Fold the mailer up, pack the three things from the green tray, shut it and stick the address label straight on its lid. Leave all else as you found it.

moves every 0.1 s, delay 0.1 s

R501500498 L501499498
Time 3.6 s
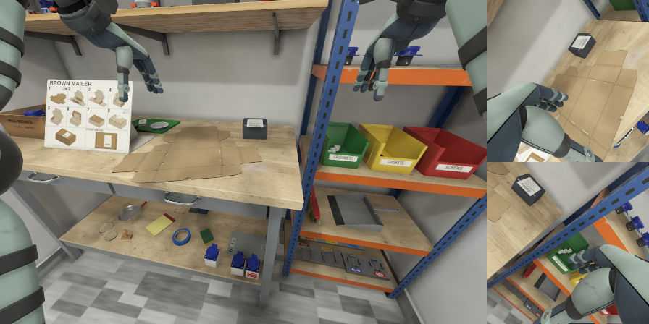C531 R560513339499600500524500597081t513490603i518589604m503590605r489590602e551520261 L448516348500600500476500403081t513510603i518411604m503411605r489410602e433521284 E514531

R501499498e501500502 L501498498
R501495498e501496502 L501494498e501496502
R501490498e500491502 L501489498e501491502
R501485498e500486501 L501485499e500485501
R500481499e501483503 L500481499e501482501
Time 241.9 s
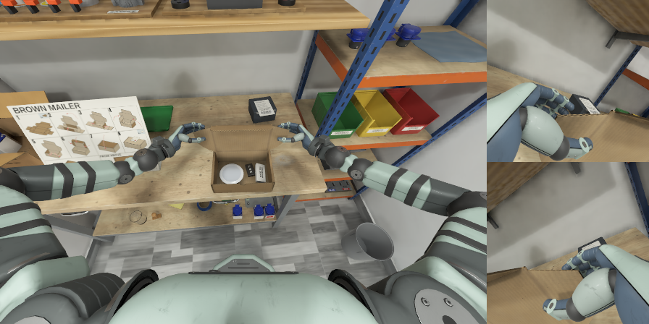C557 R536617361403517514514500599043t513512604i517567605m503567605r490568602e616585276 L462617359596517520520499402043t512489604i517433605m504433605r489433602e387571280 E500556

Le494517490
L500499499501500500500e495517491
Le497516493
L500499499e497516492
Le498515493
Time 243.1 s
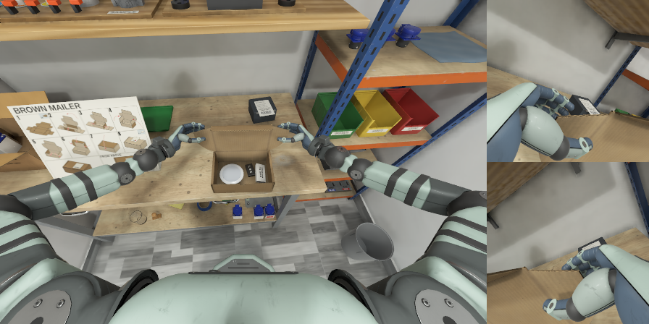C557 R536617361403517514514500599042t513512604i517566605m503566605r490567602e616585277 L462617359596517520520500402042t512488604i517434605m504434605r489433602e383584272 E500556

Rt500504500i500496500m500495500r500495500 Lt500496500i500505500m500505500r500505500
Rt500504500i500496500m500495500r500495500 L499499498t500496500i500505500m500505500r500505500
Rt500504500i500496500m500495500r500495500 Li500505500m500505500r500505500
Rt500504500i500496500m500495500r500495500 Lt500496500i500505500m500505500r500505500
Rt500504500i500496500m500495500r500495500 Lt500496500i500505500m500505500r500505500
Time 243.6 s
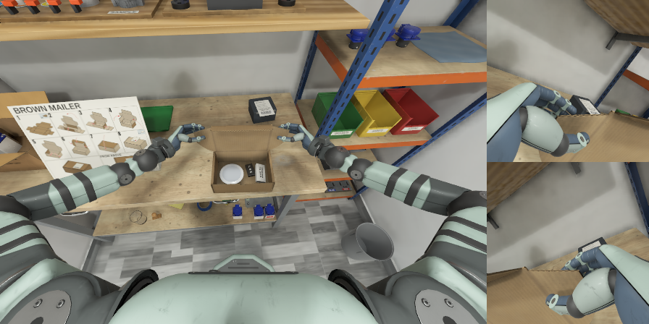C557 R536617361403517514514500599027t513519605i517559605m503558605r490559602e616585277 L462617358596517521521500402027t513481604i517442605m504442605r489441602e383584271 E500556

R500499499500499500500t500504500i500496500m500495500r500495500 L500499498t500496500i500505500m500505500r500505500
Rt500505500i500496500m500495500r500495500 L499499498500499500500t500496500i500505500m500505500r500505500
R500500498500501500500t500505500i500496500m500495500r500495500 L499499497500498500500t500496500i500505500m500505500r500505500
R499500496500503500500t500505500i500496500m500495500r500495500 L500500495500496500500t500496500i500506500m500505500r500505500
R499500490500509500500t500505500i500496500m500495500r500495500 L502500490500491500500t500496500i500506500m500505500r500505500
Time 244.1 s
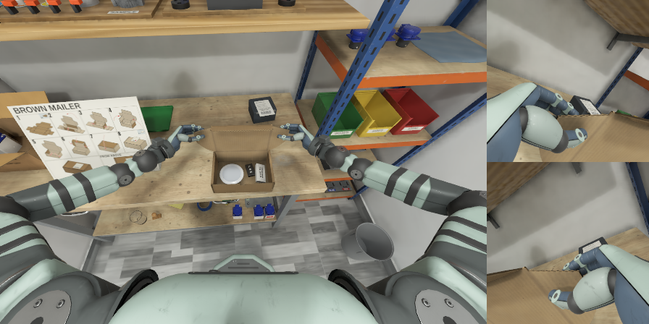C557 R535617361402517514514500599014t513525605i517553605m503551605r490551602e616585277 L462617358596517522522500403014t513476604i517450606m504450605r489449602e383584271 E500556

R499500485500514500500t500505500i500496500m500495500r500499500 L503501486500486500500t500495500i500506500m500505500r500505500
R498500481500518500500t499505500i500496500m500495500 L504501482501482499500t500495500i500505500m500505500r500501500
R497501480500520500500t499505500i500495500m500495500 L504501481501480499500t500495500m500504500e504517501
R495502481500520500500t500500499i500495500m500500499 L506502482500480500500t500495499i500504499m500501499r500502499e509523507
R493503483500519501500i500495500 L508503484500480500500t502485494i499510496m500504497r500503499
